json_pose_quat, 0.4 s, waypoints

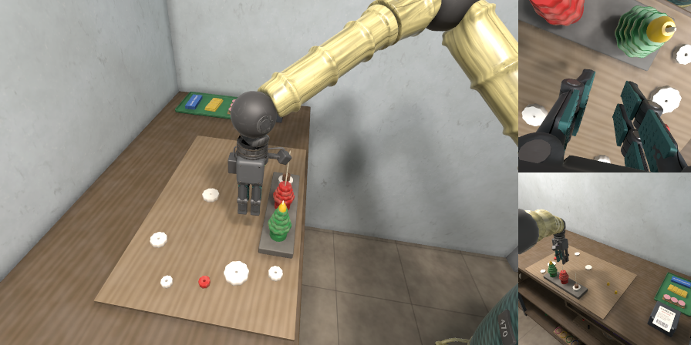R 721 -62 120, 0 0 -100, -35 94 0, 35. Camera 519 374 607, 30 -71 -64, -90 -43 5
{"arm": {"position": [0.721, -0.062, 0.120], "rotation": [0.001, -0.179, 0.984, -0.001], "gripper": 0.035}}

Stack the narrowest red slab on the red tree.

{"arm": {"position": [0.736, 0.093, 0.068], "rotation": [0.003, -0.275, 0.961, 0.000]}}
